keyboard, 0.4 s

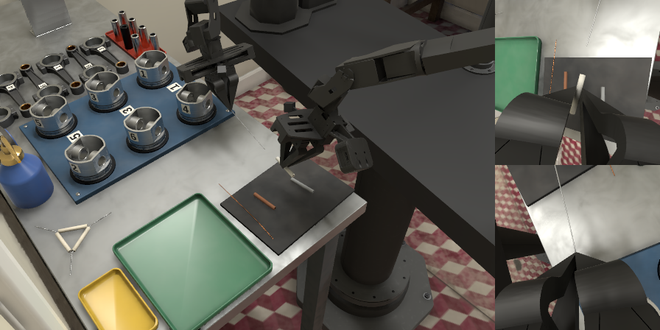R -61 587 726, 19 94 -28, -87 2 -50, 0. L 48 583 555, -44 90 -2, 78 39 49, 6. Camera 659, -3 72 69, 100 4 0

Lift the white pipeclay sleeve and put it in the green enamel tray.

R> d8 f1 s14 q1 L> a3 r2 s3 k1 e1 j1 x5
